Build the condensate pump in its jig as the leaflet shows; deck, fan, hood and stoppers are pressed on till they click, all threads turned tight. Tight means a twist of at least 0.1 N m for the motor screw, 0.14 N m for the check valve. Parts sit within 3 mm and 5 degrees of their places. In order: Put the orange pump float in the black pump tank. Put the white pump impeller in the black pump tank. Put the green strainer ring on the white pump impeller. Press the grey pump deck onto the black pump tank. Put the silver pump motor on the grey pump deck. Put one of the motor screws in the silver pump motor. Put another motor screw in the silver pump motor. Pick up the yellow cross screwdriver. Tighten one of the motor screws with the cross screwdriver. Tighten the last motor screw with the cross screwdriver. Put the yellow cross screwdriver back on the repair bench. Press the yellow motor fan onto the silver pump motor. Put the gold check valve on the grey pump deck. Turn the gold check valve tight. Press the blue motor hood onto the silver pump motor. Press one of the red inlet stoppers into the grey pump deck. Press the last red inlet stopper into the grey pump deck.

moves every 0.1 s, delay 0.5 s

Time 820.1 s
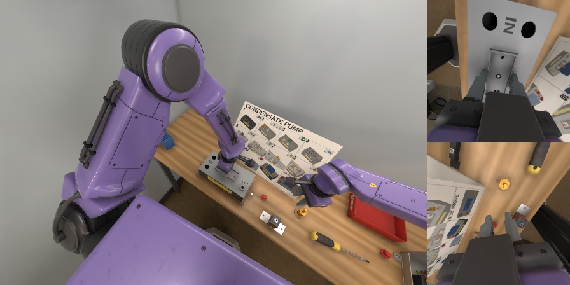C552 R583641289500600500500500400026e627552227 L516651323501600501556499583047e484522305

hold
hold
L500500500499500501512
hold
hold
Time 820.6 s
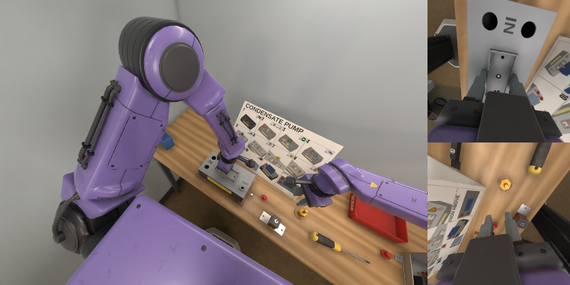C553 R583640288500600500500500400026e627552225 L516651322500600501556499583047e484521302

hold
hold
hold
R492502493500507500540 L497486501500499500500
R483504486500515500540 L491474505500497500500e478482496
R476505480500520500540 L476470515500493500500e466479499
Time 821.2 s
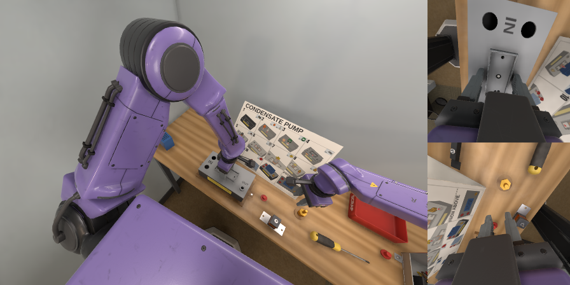C553 R583640288500600500500500400026e627552225 L516651322500600500556500583059e483521303

R474505479500522500518 L460477524500489500500e461484504
R474506479500522500500 L450485531500487500500
R475507480500522500500 L447491533500487500500
R476510480500522500500 L446494534500487500500
R478514481500522500500 L446495534500487501500
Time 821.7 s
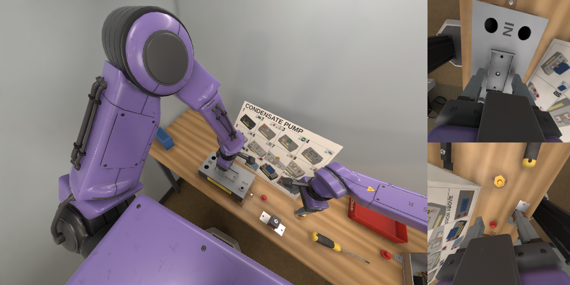C553 R579642285500600500488500401075e626552225 L514645323500600500554500584059e480518302

R482518485500519500500 L446495534500487501500e465500508
R488520491500516500500 L446495534500487501500e465502508
R494515495500510500500 L446496534500486500500
L446496534500486501500
L446495534500486501500
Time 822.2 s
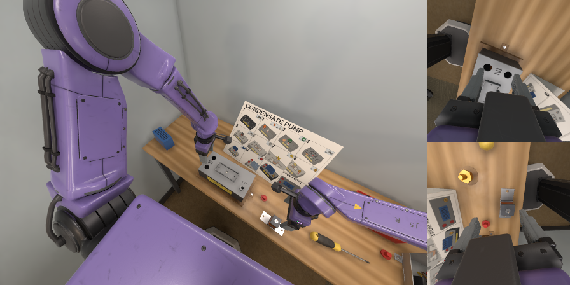C553 R567645275500600500454500411083e627555227 L491639337501600500536500593059e462513304

L448495533501487501500e473507505
L455496528501489501500
L465497522501492501500
L480498513
hold
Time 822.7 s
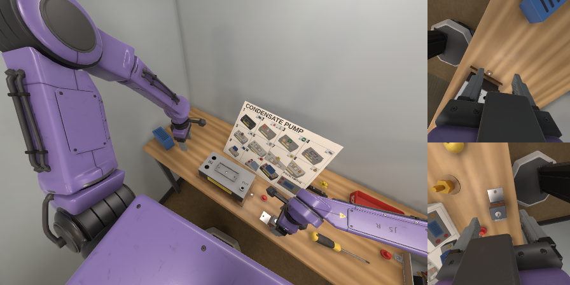C553 R563652272500600500438500422083e627559231 L465637353501600499514501599059e445514308

L499499501
hold
L500500500500499500500
hold
L500500500
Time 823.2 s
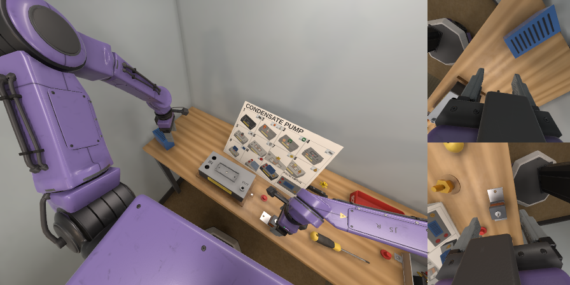C553 R563652272500600500438500422083e627559231 L449636363501600500501500600059e436517310

R500501500
R500508501
R499517502500501501500
R499523502
R500525501
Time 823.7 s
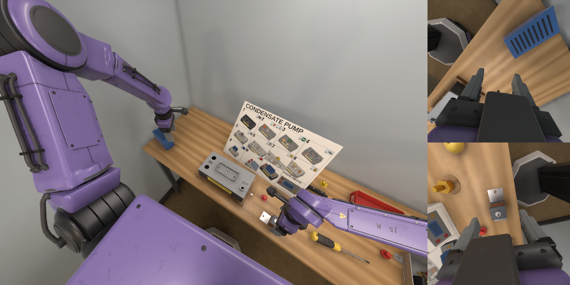C553 R563652272500600500438500422083e627559231 L449635363500600500500500600059e436517310

R500521500
R500516499e500512503
R500509499
hold
hold
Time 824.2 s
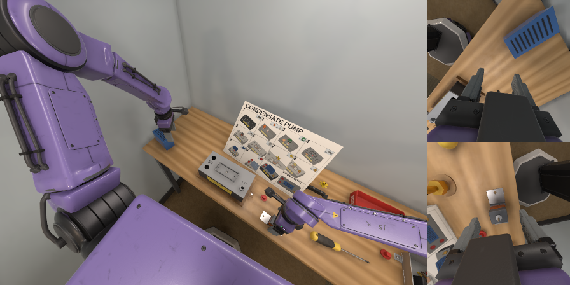C553 R563658273500600500437500422083e626562234 L449635363500600500500500600059e436517310

hold
R500500500500500500460
R500500500500500500460
R500500500500500500460
R500500500500500500460
R500499500500500500460
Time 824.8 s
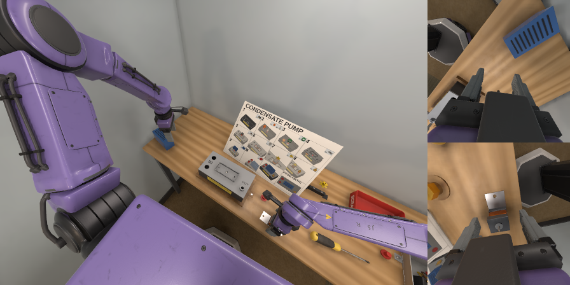C553 R563663273500600500437500422083e626566236 L449635363500600500500500600059e436517310

hold
hold
hold
hold
hold
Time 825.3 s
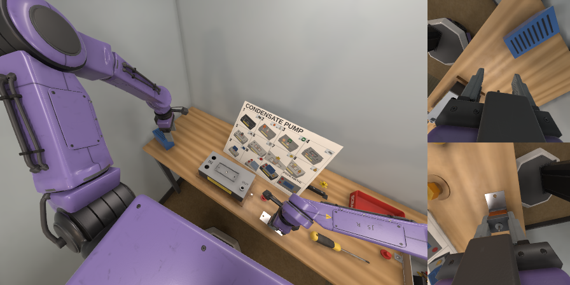C553 R563663272499600500437500422037e626566235 L449635363500600500500500600059e436517310

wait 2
R499485500
R498470501500499500500
R495455505
R491448508
R484448516500498500500
R478453524
R470465532500498500500
R464477538500498500500
R460488541500498500500
